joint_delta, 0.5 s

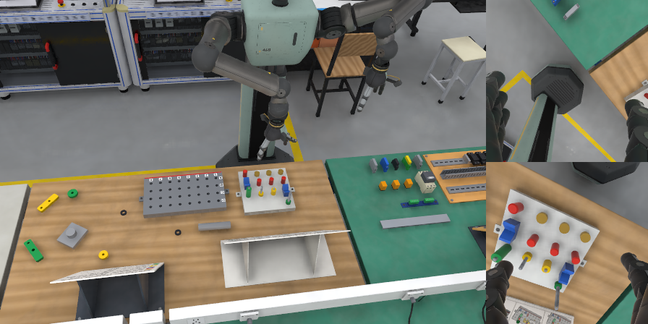R joints 106 20 -112 103 -70 11 52, 499 -67 189, 0 1 -100, -50 87 1, 122, tips 0 -71 146, 23 101 131, 0 68 148, -23 101 131. L joints 153 58 -134 127 -83 30 -76, 404 330 354, 0 0 -100, 72 -69 0, 126, tips 0 76 145, 23 -74 147, 0 -74 147, -23 -74 147. Torso joints 784. Base. Camera 1535 -375 1379, -63 11 -77, 13 99 4

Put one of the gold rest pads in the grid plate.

R475470495480512477506471t500515499i500502498m500484499r500502498 B500500500
